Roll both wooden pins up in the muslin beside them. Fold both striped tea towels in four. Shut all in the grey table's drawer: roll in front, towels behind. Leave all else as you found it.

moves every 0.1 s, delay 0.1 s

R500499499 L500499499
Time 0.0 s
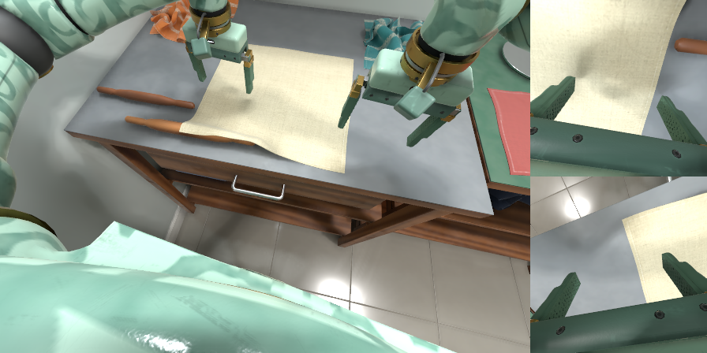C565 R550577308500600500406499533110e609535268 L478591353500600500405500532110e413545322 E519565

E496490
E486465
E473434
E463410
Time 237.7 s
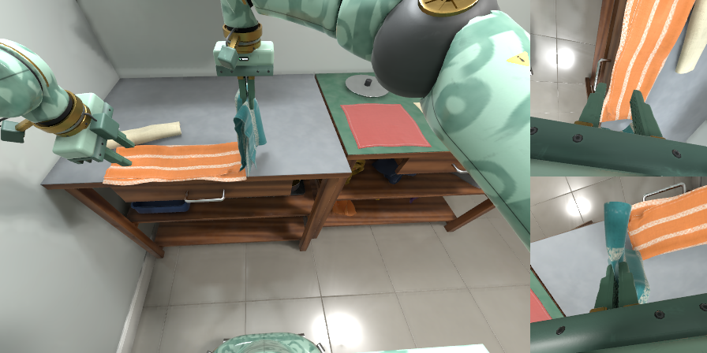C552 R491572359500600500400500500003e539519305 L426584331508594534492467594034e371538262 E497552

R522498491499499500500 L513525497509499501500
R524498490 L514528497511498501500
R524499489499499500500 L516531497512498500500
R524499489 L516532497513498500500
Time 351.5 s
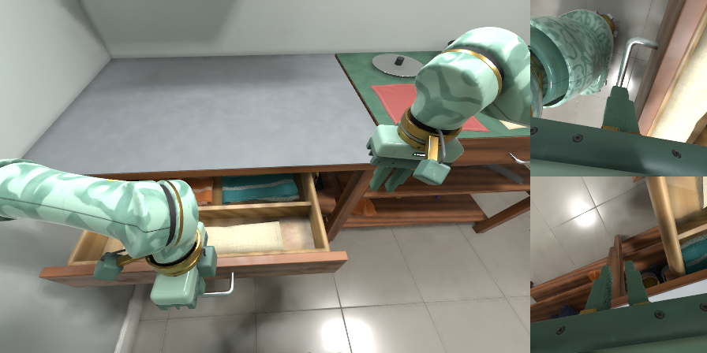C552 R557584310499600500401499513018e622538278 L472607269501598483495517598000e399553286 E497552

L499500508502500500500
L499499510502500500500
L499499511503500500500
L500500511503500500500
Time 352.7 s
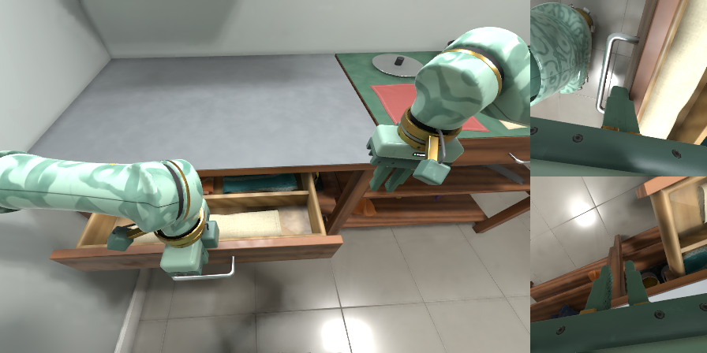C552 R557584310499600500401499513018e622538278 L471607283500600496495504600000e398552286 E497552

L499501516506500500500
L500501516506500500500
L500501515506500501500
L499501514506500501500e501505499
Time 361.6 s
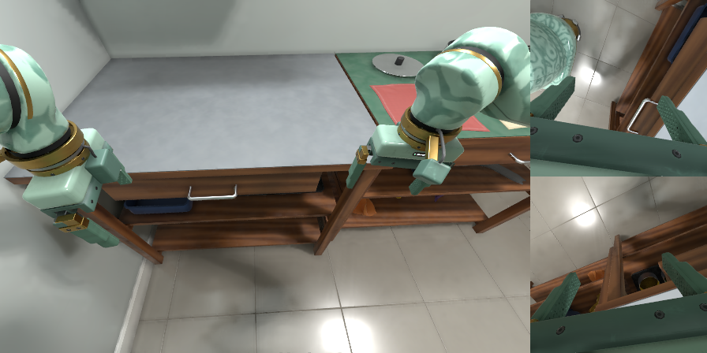C552 R557584310499600500401499513110e622538278 L439580295500600500478500597110e374533263 E497552

hold
hold
hold
hold
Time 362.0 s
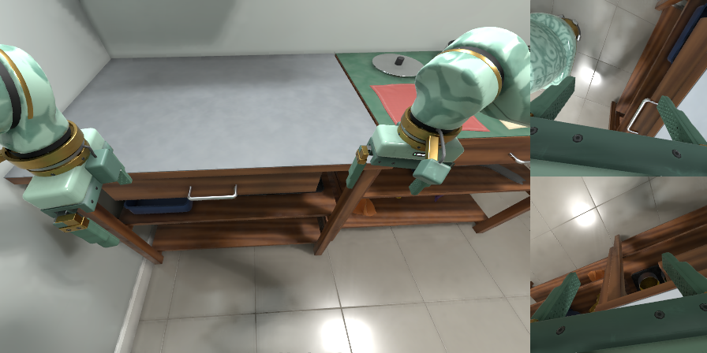C552 R557584310499600500401499513110e622538278 L439580295500600500478500597110e374533263 E497552

done
